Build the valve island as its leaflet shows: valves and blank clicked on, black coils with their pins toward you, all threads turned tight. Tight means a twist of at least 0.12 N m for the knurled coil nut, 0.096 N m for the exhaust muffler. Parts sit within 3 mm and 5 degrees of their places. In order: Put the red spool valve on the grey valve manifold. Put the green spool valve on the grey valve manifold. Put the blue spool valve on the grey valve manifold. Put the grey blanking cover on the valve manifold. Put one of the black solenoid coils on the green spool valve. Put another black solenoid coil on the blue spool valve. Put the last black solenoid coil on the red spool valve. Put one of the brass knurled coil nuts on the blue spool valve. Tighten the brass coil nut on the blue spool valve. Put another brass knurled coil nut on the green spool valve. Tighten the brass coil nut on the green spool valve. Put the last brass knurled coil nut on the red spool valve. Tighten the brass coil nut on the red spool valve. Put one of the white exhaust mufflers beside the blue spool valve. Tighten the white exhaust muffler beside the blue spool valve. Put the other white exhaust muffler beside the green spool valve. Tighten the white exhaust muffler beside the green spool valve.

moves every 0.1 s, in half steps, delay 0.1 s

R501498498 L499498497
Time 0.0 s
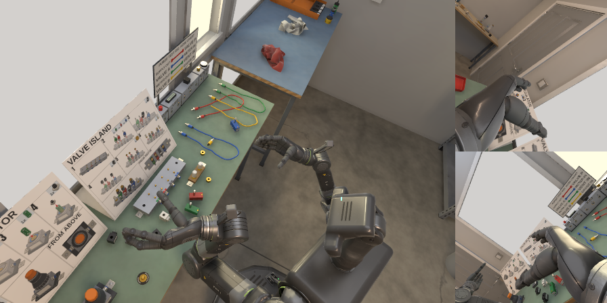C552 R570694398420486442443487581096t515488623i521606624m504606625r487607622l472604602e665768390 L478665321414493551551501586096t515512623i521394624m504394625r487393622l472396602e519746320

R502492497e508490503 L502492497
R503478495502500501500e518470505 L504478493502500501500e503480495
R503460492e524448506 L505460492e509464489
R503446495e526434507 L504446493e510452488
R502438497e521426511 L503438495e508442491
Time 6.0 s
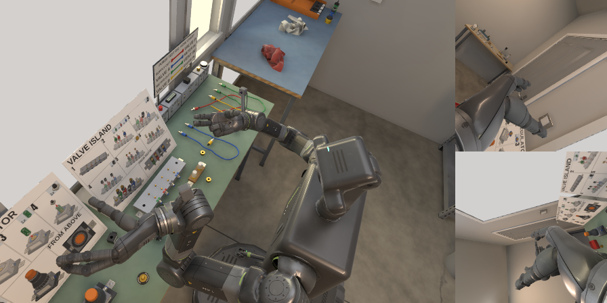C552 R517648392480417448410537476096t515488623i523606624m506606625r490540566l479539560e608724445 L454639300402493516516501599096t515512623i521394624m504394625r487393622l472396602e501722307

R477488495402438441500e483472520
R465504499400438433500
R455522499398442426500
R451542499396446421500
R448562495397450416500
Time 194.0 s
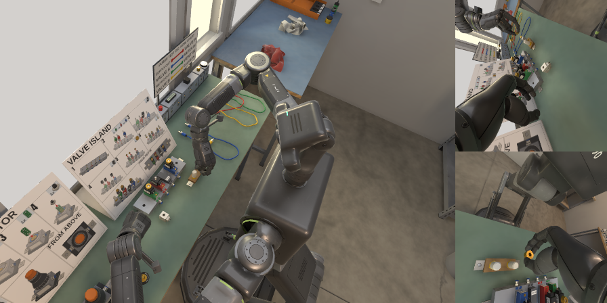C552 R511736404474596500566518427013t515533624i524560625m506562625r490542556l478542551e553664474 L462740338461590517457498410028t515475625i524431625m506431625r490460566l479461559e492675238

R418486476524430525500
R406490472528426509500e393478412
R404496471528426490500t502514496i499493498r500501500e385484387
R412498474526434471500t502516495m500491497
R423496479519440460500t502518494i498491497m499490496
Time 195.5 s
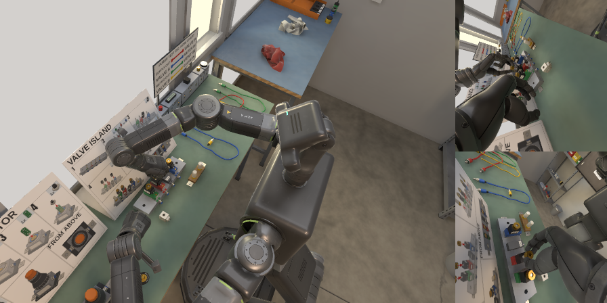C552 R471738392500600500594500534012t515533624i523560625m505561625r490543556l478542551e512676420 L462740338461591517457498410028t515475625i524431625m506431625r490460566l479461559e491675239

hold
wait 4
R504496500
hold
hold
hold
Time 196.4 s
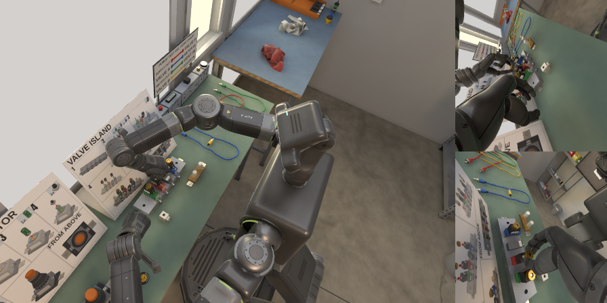C552 R471738392499600500594501534013t515533624i523560625m505561625r490543556l478542551e512676420 L462740338461591517457498410028t515475625i524431625m506431625r490460566l479461559e491675239

R503506502502500501500
R503514502504500500500
R504516500
R503512499
R502508501
Rt501515495i499493498m500492496
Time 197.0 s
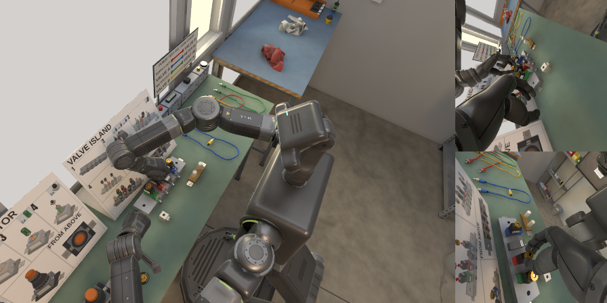C552 R471742392499600502594500534013t515533624i523560625m505561625r490543556l478542551e512678419 L461740338461591517457498410028t515475625i524431625m506431625r490460566l479461559e491675239

R504498500t501518494i499492497m500492496
Rt501520493m500491496
Ri499492497
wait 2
R503500502500524500500
R503500502500554500500
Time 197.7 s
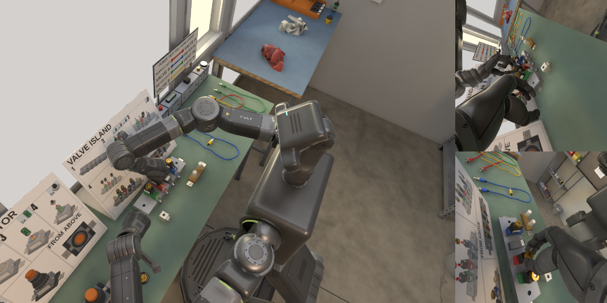C552 R471742392499600502596500529012t515533624i524559625m506561624r490543556l478542551e512679419 L462740338461591517457498410028t515475625i524431625m506431625r490460566l479461559e491675239

R503500502500584500500
R503500502501606503500
R504500500499618502500
R506500502500620500500e536516592
R504500500500620500500
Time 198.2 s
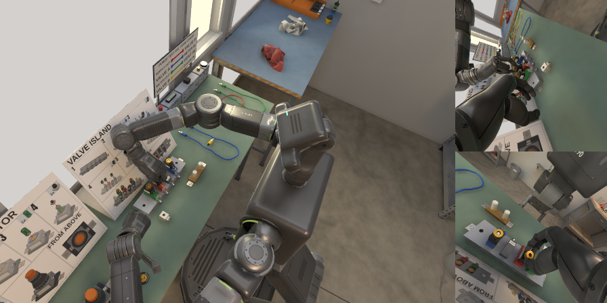C552 R472742393501600503583501445012t514533624i523559624m506561624r490543556l478542551e517684434 L462740338461591517457498410028t515475625i524431625m506431625r490460566l479461559e491675239

R504500500500620500500e556506608
R504500500499622502500
R504498500499620502500e571492601
R504498500499618502500
R503500499499614502500e559460567
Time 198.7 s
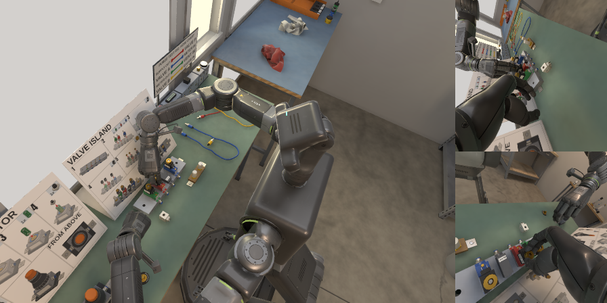C552 R472742393503600501486502401012t514533624i523559624m506561624r490543556l478542551e532683458 L462740338461591517457498410028t515475625i524431625m506431625r490460566l479461559e492676238

R503500499498598503500t504519493e545444548
R502498501498580503500
R502500501499568502500
R503498499500566500500
R504500500500564500500e505478503
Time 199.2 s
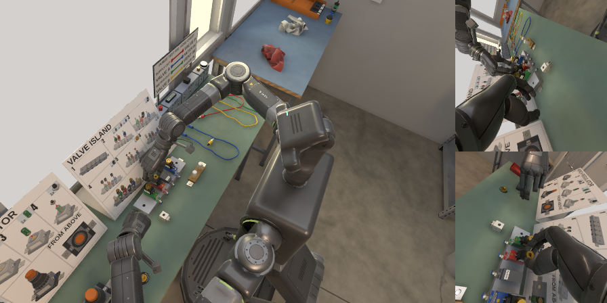C552 R472742392502600499431501427012t515534624i524559625m506561624r490543556l478542551e538669464 L462740338461591517457498410028t515475625i524431625m506431625r490460566l479461559e492676238

R504500500500564500500t503518494i499493498e506522506
R503500499498564499500t503519493e504560505
R503500499500574500500
R502500501500590500500i498492497m500490496
R501498498500604500500
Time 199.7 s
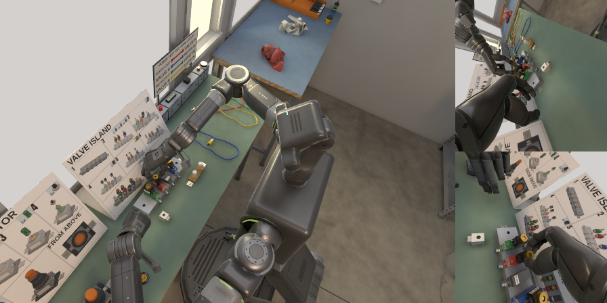C552 R472742392501600498402501480012t515534624i524560625m506562625r490543556l478542551e538678464 L462740338461591517457498410028t515475625i524431625m506431625r490460566l479461559e492676238

R500498500500614500500
R502498501502618501500
R502498501503622499500e433530412
R502498501501622498500e437518407
R502500501501622498500e439484403
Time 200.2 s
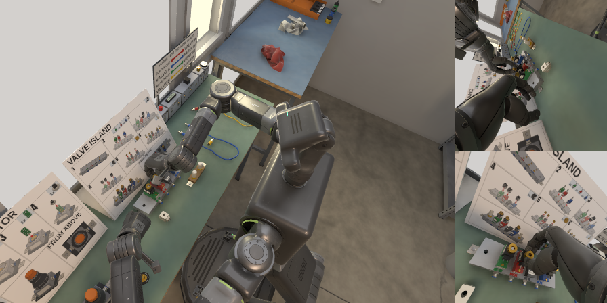C552 R471742392498600497430501572012t515534624i523559625m506562625r490543556l478542551e523685446 L462740338461591517457498410028t515475625i524431625m506431625r490460566l479461559e492675238

R502498501501622498500e444464402
R502498504501622498500e458484411
R502498504501616498500t502513496i499495498m500493497e469496423
R503498502499598497500t501503499i500499499m500498499e479492441
R503496502499568497500t500499500i500501500m500501500e486482460
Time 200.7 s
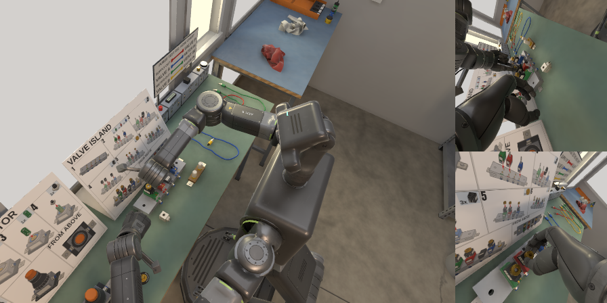C552 R471742392497600500521501598013t515533624i523560624m506562625r490543556l478542551e514681428 L462740337461591517457498410028t515475625i524431625m506431625r490460566l479461559e491675239

R504494500499520497500t500499500i500502500m500501500
R504494500499472497500t500499500i500502500m500502500
R506494499499426497500t500499500i500502500m500502500e510492533
R504494500499400497500e516474549
R506496502501386498500i500501500m499500500
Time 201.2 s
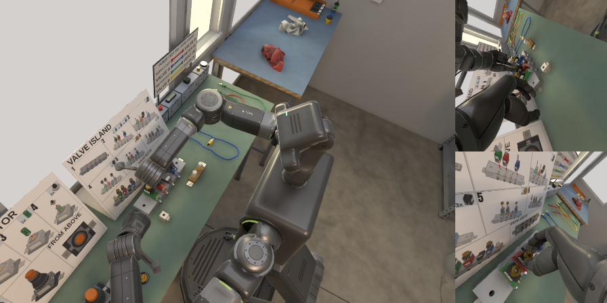C552 R471741392499600499481500598018t515530624i524563625m506565625r490543556l478542551e515676432 L462740338461591517457498410028t515475625i524431625m506431625r490460566l479461559e491676239

R504496500501384498500m500499500
R504498500501384498500
R503498502500384500500t500499500i500501500r500499502l500499501
R503498502500384500500m500501500r500498503l500499503e555478584
R503498502498384499500
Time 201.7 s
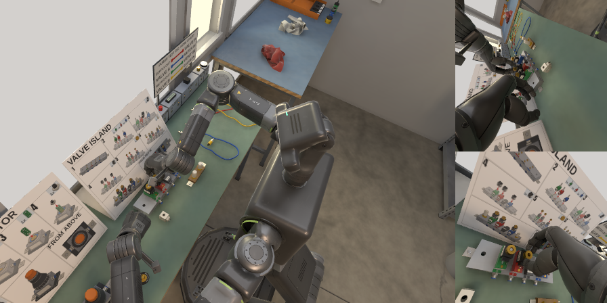C552 R472741392501600501407500536020t514530624i524564625m506564625r490541558l478541553e525669450 L462740338461591517457498410028t515475625i524431625m506431625r490460566l479461559e492676238

R503498502498384499500l501499502e564480575
R502498504497388501500t500499500i500501500r500499503l501499504
R501496503497406501500e538472534
R501498503497422501500i500500501l500500502
R499498502497430501500r500500502l500500501
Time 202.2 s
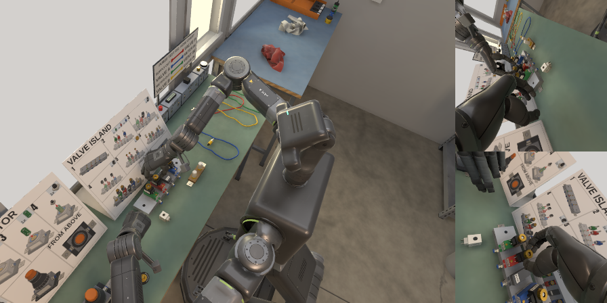C552 R472741392501600501408501460021t514529624i524565625m506565625r490540562l479540557e537663462 L462740338461591517457498410028t515475625i524431625m506431625r490460566l479461559e492676238

R499496502497434501500
R498496503499438502500
R501498503499442502500r500500502l500500501e506544513
R502498501500442500500r500500502l500500502e503582514
R502498501500430500500t501499500r500500502e500610507
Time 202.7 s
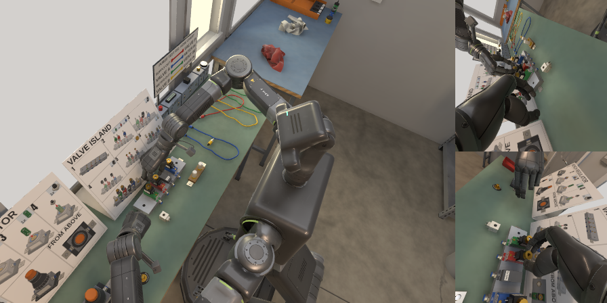C552 R472741392501600501446501416021t514529624i524565626m506565625r490540565l478539558e538669464 L462740338461590517457498410028t515475625i524431625m506431625r490460566l479461559e492675238

R501498503500418500500i500501500e489616488
R501500503498406499500r500500501l501500501
R502500501500396500500
R501498498499386502500
R501498498500382500500
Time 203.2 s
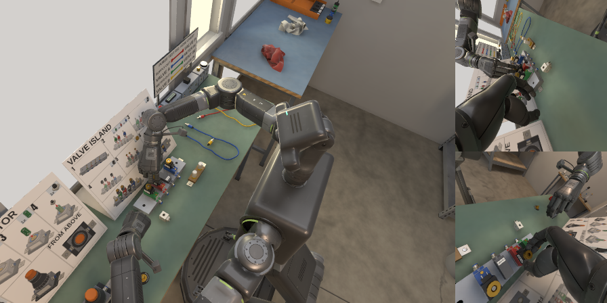C552 R471741393500600500529500404023t515528624i524566626m506565625r490540566l479539560e529687454 L461740338461591517457498410028t515475625i524431625m506431625r490460566l479461559e492676238

R501498498500382500500e430486398
R502498501502384501500
R501496503502382501500e445472393
R502498501503382502500
R502498501503390502500
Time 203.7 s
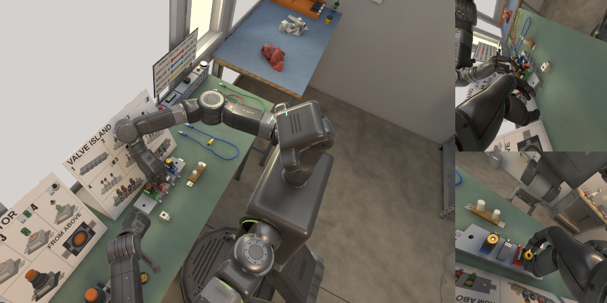C552 R471741392500600498593499464023t515528624i524566626m506565625r490540566l479539560e515684430 L462740338461591517457498410028t515475625i524431625m506431625r490460566l479461559e492676238

R502500501503410502500
R501500503504436500500
R501500503504466500500
hold
R501498503502498501500
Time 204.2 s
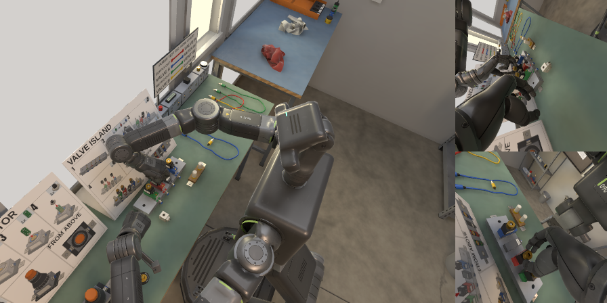C552 R471742392501600500599499512023t515528624i524566626m506565625r490540566l479539560e512683421 L462740338461591517457498410028t515475625i524431625m506431625r490460566l479461559e492676238

hold
hold
R504498500501506503500i500497500
R504498500501516503500t500504501i500494500m500496501
R503498502499530502500i500494500
R502498501500548500500t500504500m500495500
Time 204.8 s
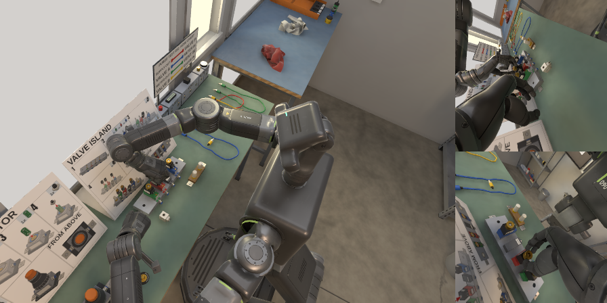C552 R471742392499600500600501501017t515530625i524562626m506562626r490540566l479539560e513683423 L462740338461591517457498410028t515475625i524431625m506431625r490460566l479461559e492676238

R502498501500574500500t500504499i500497499m500498499e512508536
R502498501500598500500t501512496i499493497m500496497r500500498l500500498
R502498504499612502500t502519493i498490496m500492496r500500497e536512588
R503498502499614502500t503520493i498489496m500491496l500500497
R504496500499614502500i498489496m500491496r500500497
